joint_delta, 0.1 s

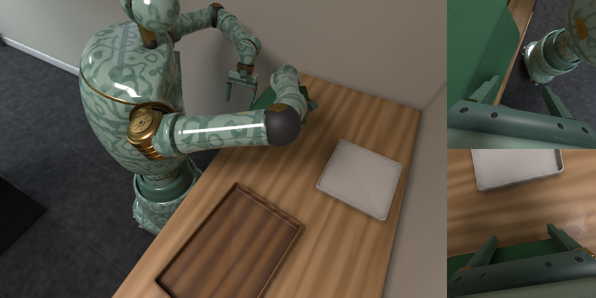R joints 119 20 -114 100 -126 95 92, 549 -117 78, 28 -23 -93, -64 -77 -1, 103. L joints 88 45 -84 123 -109 89 -72, 377 95 50, -23 -35 -91, -86 51 2, 89. Torso joints 236. Base. Camera 237 -678 794, 5 59 -81, 99 -13 -4

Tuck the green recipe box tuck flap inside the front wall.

R501496497503496501500500 L501501503503496495503501
